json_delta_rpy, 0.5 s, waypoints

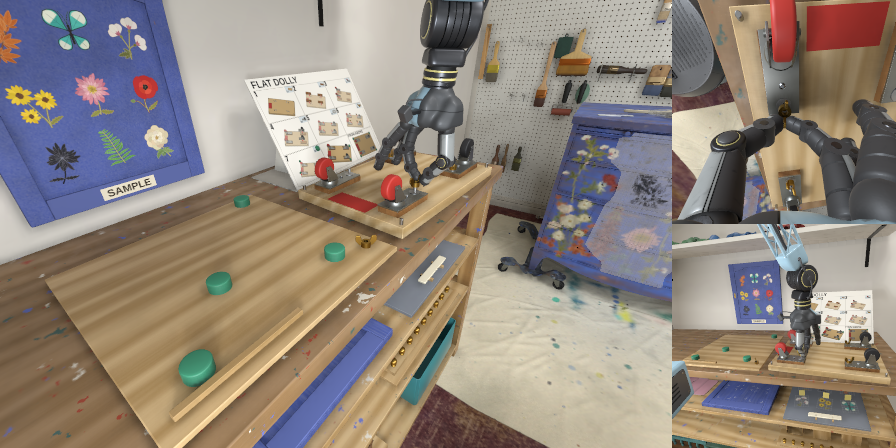R 500 -350 81, 9 -2 -100, 92 -39 9, 0, tips 0 -11 176, 30 98 175, 0 10 178, -30 97 175. Base. Camera 357 304 321, 42 -77 -48, -89 -46 -4

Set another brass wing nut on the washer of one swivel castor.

{"arm": {"position": {"x": 0.1, "y": 0.2, "z": -8.3}, "thumb": {"thumb_x": 0.0, "thumb_y": 5.2, "thumb_z": -2.1}, "index": {"index_x": 0.0, "index_y": 0.1, "index_z": -0.1}, "middle": {"middle_x": 0.0, "middle_y": -8.9, "middle_z": -3.8}, "ring": {"ring_x": 0.0, "ring_y": -0.1, "ring_z": 0.1}}, "base": {"forward": -0.1, "left": 0.0, "turn_left": 0.0}}
